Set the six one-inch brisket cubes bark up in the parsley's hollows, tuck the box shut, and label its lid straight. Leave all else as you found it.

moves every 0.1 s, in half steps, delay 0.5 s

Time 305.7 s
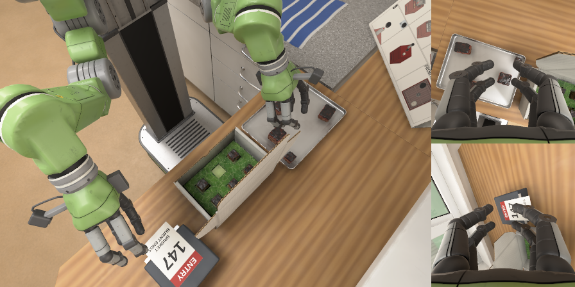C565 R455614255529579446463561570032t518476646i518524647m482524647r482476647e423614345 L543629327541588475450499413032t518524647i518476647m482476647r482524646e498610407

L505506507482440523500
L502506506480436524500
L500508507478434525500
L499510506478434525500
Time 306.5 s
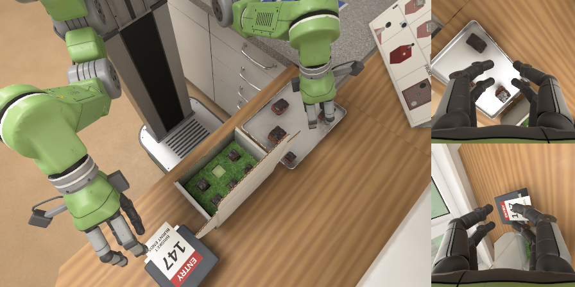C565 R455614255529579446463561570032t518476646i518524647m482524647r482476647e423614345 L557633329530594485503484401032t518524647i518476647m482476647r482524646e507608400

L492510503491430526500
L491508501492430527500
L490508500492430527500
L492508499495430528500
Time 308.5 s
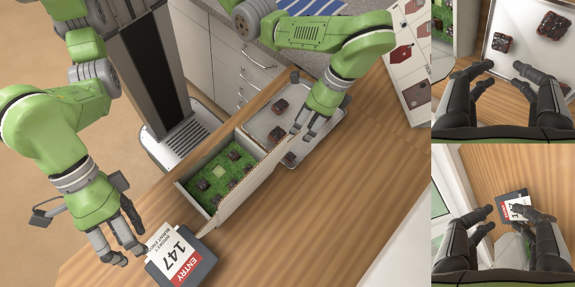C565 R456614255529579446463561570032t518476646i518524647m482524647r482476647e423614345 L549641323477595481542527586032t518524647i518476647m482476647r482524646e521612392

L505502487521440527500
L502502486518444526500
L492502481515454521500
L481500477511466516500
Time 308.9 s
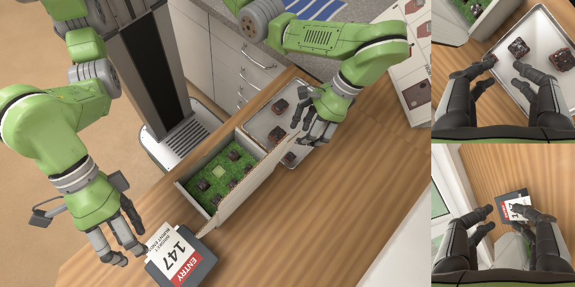C565 R456614255529579446463561570032t518476646i518524647m482524647r482476647e423614345 L549641319467592480491518598032t518524647i518476647m482476647r482524646e525611389

L477498477506480508500
L481498484
L488498494
hold
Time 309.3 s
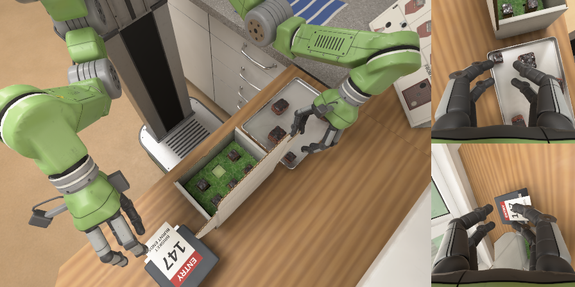C565 R456614255529579446463561570032t518476646i518524647m482524647r482476647e423614345 L549642316458588478449497586032t518524647i518476647m482476647r482524646e530612386

hold
hold
hold
L488514494
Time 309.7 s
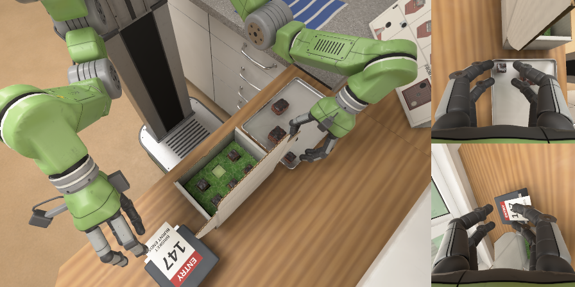C565 R456614255529579446463561570032t518476646i518524647m482524647r482476647e423614346 L546642311455586476437489576032t518524647i518476647m482476647r482524646e529612384

L480528485
L478534486
L484530491
L489526495500500500500
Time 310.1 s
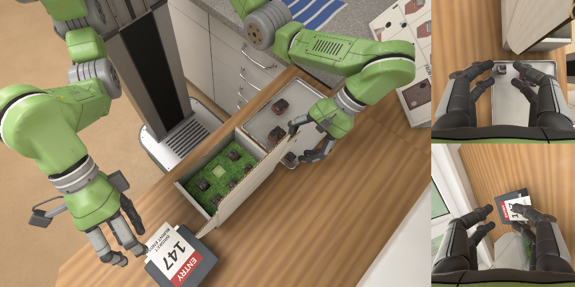C565 R456614255529579446463561570032t518476646i518524647m482524647r482476647e423614345 L545642310455586475437489576032t518524647i518476647m482476647r482524646e529613384

L494518499
hold
Lm500498500
hold
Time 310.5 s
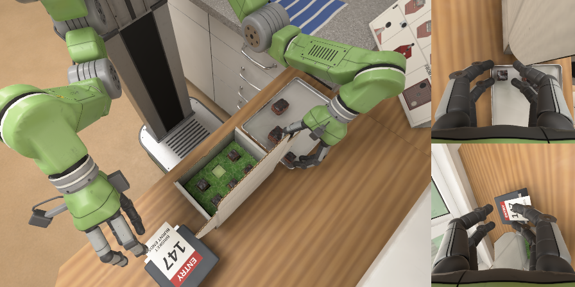C565 R456614255529579446463561570032t518476646i518524647m482524647r482476647e423614345 L542647308455586476437489577032t518524647i518476647m482476647r482524646e527614384

Lm500497501
Lm500496501
L501502504498500497500
L499502506494500495500m500495501
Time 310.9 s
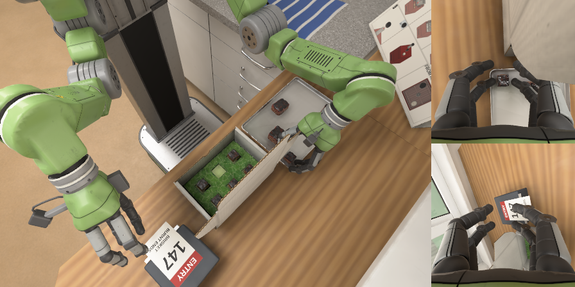C565 R455614255529579446463561570032t518476646i518524647m482524647r482476647e423614345 L541651307455586476437489577032t518524647i518476647m482478646r482524646e526615384

hold
Lm500494502
hold
Lm500494502
Lt500497500i500503500m500499501r500498500
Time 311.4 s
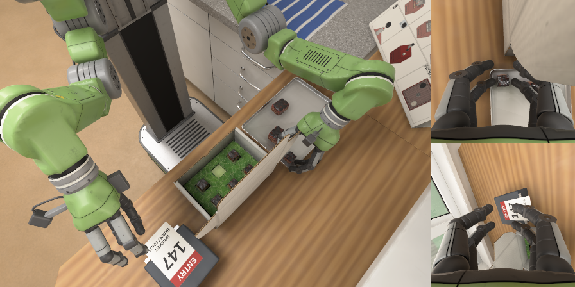C565 R456614255529579446463561570032t518476646i518524647m482524647r482476647e423614345 L541651307457586475437491577032t518524647i518476647m482478646r482524646e525616384

Lt500495500i500505500m500503501r500495500
Lt500495500m500504501
Lt500496500i500504500r500495500
Lt500497499i500504499m500503499r500496499
Lt500496498i500506497m500506497r500493497
Lt500499500i500501500m500501500r500497500
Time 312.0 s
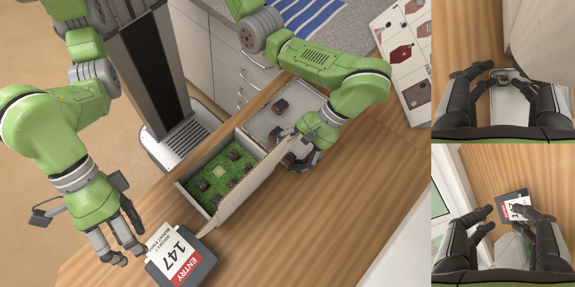C565 R455614255529579446463561570032t518476646i518524647m482524647r482476647e423614345 L541651307457586473436493577031t518524647i518477646m482478646r482523646e525617385

Lt500501501m500502500
hold
Lm500502500r500497500
Lr500496499
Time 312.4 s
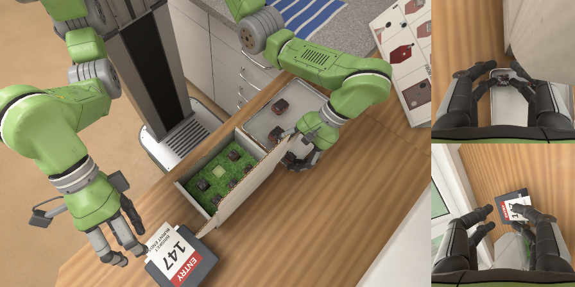C565 R456614255529579446463561570032t518476646i518524647m482524647r482476647e423614345 L541651307457586473436493577020t518518647i518482646m482481647r482520647e525617385

L501496504m500503500
L512476511502500503500r500496499
L525456522505500504500r500495499
L533452530500506500500m500504499
L532462536497514495500m500505499
L525474536491522491500m500505498
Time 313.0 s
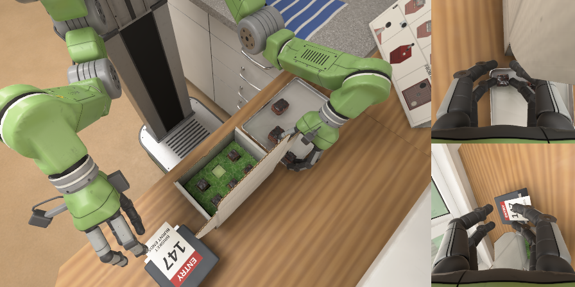C565 R456614255529579446463561570032t518476646i518524647m482524647r482476647e423614345 L541651307457586473436492577019t518518647i518483646m482481647r482519647e525617385

L513484530490526490500r500495498
L503492522488530486500m500506498
L494494516486534483500
L489494515483544480500m500506498
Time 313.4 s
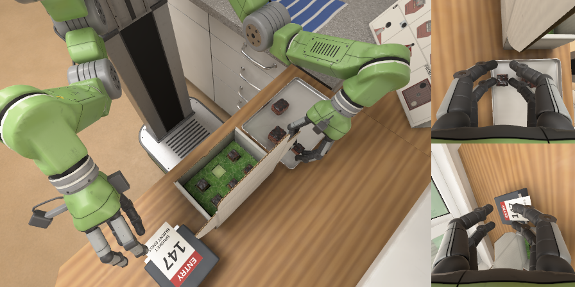C565 R456614255529579446463561570032t518476646i518524647m482524647r482476647e423614345 L546644311456586475439491578019t518518647i518483646m482480648r482519647e528614385

L488496518478552476500m500507498
L489496520474558474500r500494498
L489496520473562472500
L490496521474564469500
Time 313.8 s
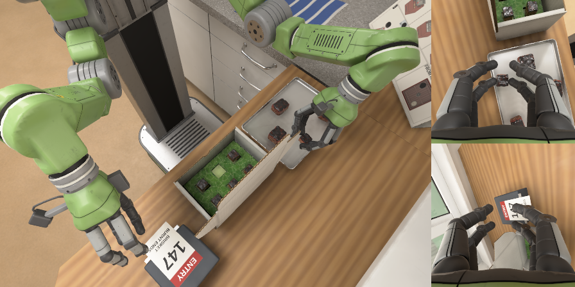C565 R456614255529579446463561570032t518476646i518524647m482524647r482476647e423614346 L549641317459588476455503589019t518518647i518483646m482481647r482518647e529613387

L490498521475564471500m500507497
L492498520478564472500m500508497
L494496519479566470500r500493498
L495498518481566469500
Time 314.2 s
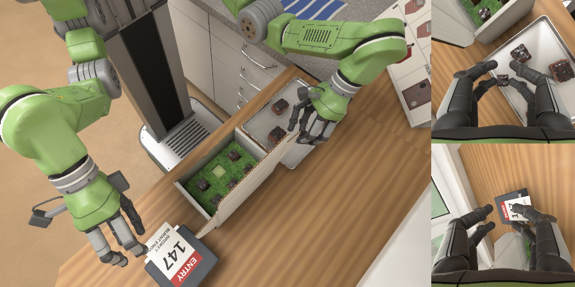C565 R456614255529579446463561570032t518476646i518524647m482524647r482476647e423614345 L547641320466591476493523597019t518518647i518483646m482481647r482518647e525613391

L498498518482566471500
L499496516485566471500
L499496516487566470500m500508498r500492498
L500496514487566468500
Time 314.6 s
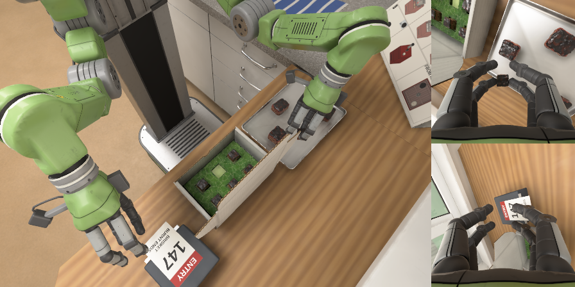C565 R456614255529579446463561570032t518476646i518524647m482524647r482476647e423614345 L545640324474593474542536584019t518518647i518483646m482482647r482519647e520615395

L500496514487566468500
L501496512488568469500r500492497
L501496512489568471500m500509497
L501494509491566470500r500491497
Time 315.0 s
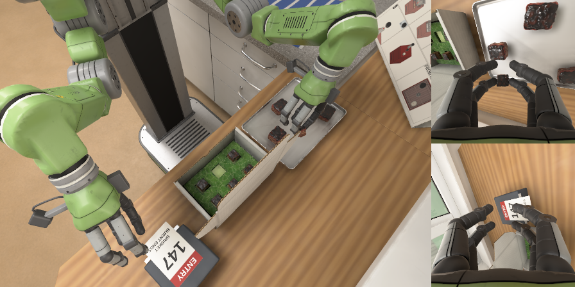C565 R456614255529579446463561570032t518476646i518524647m482524647r482476647e423614345 L545640327481594473582531549019t518518647i518483646m482482647r482519647e516615399

L501492509493566469500
L500492507495566469500
L502492506495568469500
L501490504497568468500
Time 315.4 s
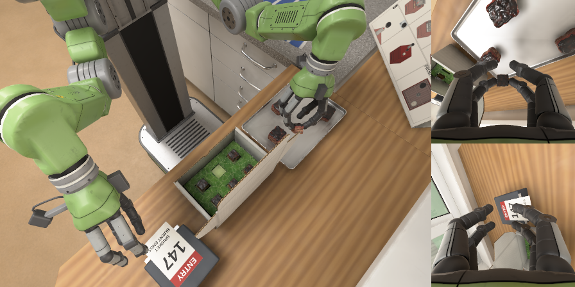C565 R456614255529579446463561570032t518476646i518524647m482524647r482476647e423614345 L546639329489595471599512502019t518518647i518483646m482482647r482518647e513615402

L498490504499566467500m500510497
L497488502499566467500r500491497
L497488502499568467500
L496488501500566468500
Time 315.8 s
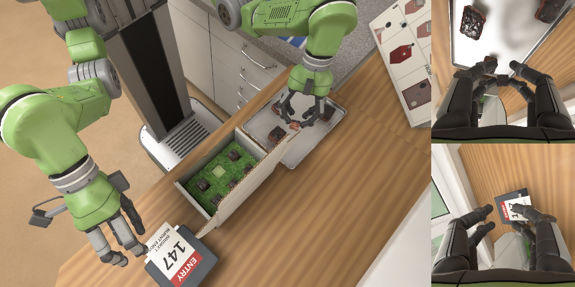C565 R456614255529579446463561570032t518476646i518524647m482524647r482476647e423614345 L546638330496595470589490455019t518518647i518483646m482482647r482518647e510614405

L494488502502566467500r500490497
L493488500504566468500
L491488501506566467500m500510496
L488488501508566465500
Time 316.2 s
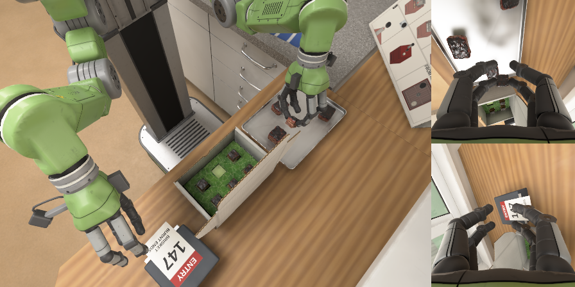C565 R456614255529579446463561570032t518476646i518524647m482524647r482476647e423614345 L547636330504595469553471420019t518518647i518483646m482482647r482518647e508613407

L488488501508564465500
L486488500510564466500m500510496
L484488501510564466500
L480490499510564466500m500511497
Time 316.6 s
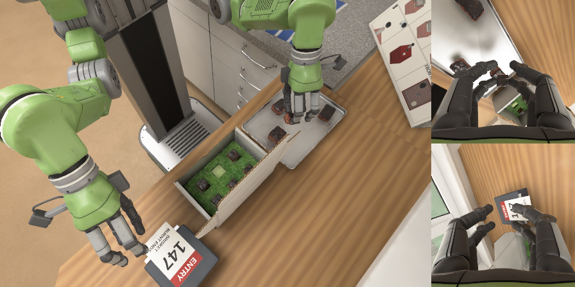C565 R456614255529579446463561570032t518476646i518524647m482524647r482476647e423614345 L546634330511594467502467406019t518518647i518483646m482482647r482518647e505612409

L472492495509560467500r500489497
Re500498500 L457494484507548471500e482514503
L443494474504534478500e481512494
L428496460e482506481
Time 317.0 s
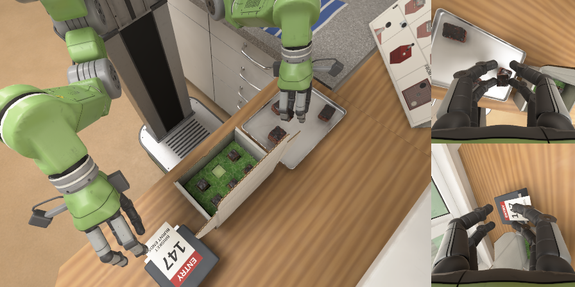C565 R456614255529579446463561570032t518476646i518524647m482524647r482476647e423614345 L543631330519592466452478415019t518518647i518483646m482482646r482518647e502611411

L420498451499502496500m500511496r500489496
L412500444497494500500
L411500443496492498500
L408500442496492498500
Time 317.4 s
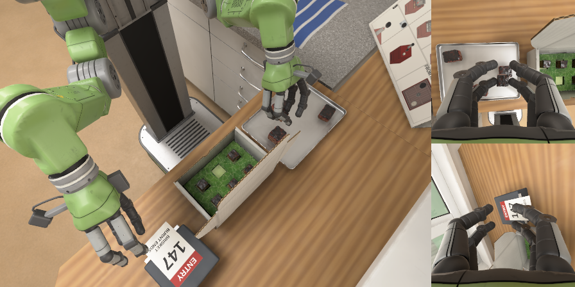C565 R456614255529579446463561570032t518476646i518524647m482524647r482476647e423614345 L536630327525589463421497439019t518518647i518483646m482482647r482518647e498612414

L407502443496492498500r500489496
L409508444497492500500m500512496
L420520451497492500500
L445540467
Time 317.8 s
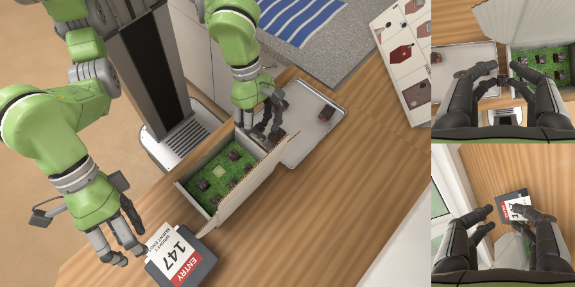C565 R456614255529579446463561570032t518476646i518524647m482524647r482476647e423614345 L519630316528588462420500441019t518518647i518483646m482482647r482518647e493612408

L472554485
L493548497r500488496
L501530502
L502514503498500501500
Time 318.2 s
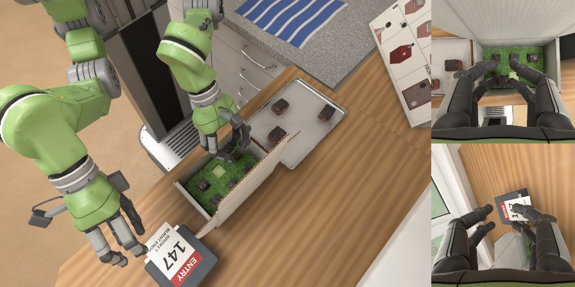C565 R455614255529579446463561570032t518476646i518524647m482524647r482476647e423614345 L500631304532587463423501436019t518518647i518483646m482482647r482518647e487610398

Lm500512495
L500498503
hold
hold
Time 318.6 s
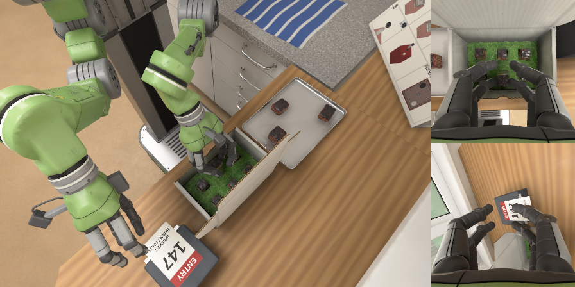C565 R455614255529579446463561570032t518476646i518524647m482524647r482476647e423614346 L495641300533587463424501435019t518518647i518483646m482482647r482518647e483613395

L503520498r500488495
L505542494
L505544497m500513496
L502528499
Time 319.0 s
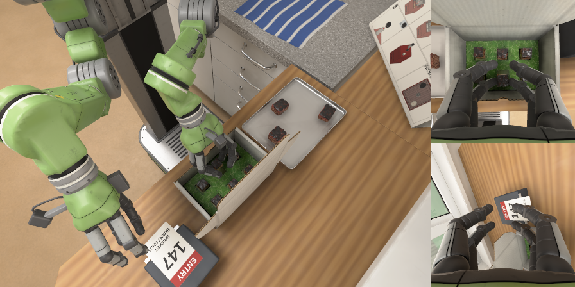C565 R455614255529579446463561570032t518476646i518524647m482524647r482476647e423614345 L495642300533587463424500435019t518518647i518483646m482482646r482518647e484614396

hold
L500502503r500488496
hold
hold
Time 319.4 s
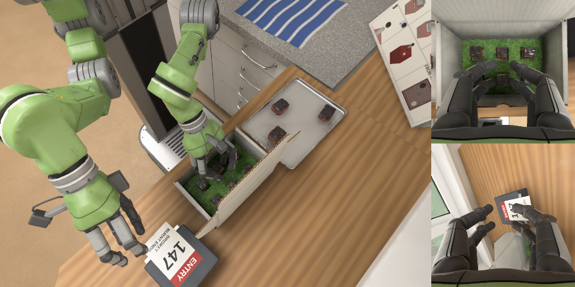C565 R455614255529579446463561570032t518476646i518524647m482524647r482476647e423614345 L496648299533587463424501435019t518518647i518483646m482482646r482518646e484615396

Lt500503500i500497501m500511496r500491497
Lt500506500i500493500m500506496r500496497
Lm500505496r500497497
Lm500504497r500498498
Li500498500m500503498r500498499
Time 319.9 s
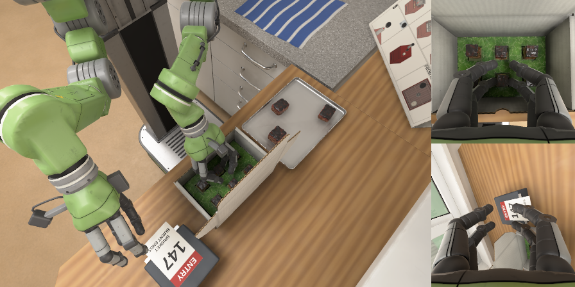C565 R455614255529579446463561570032t518476646i518524647m482524647r482476647e423614346 L496650299533587463424500435019t518518647i518483646m482482647r482518646e484617396

Lm500502499r500498499
Lm500501499r500499499
L500496503m500499500r500499500
L500492503r500501500
L500476503m500498501r500501501
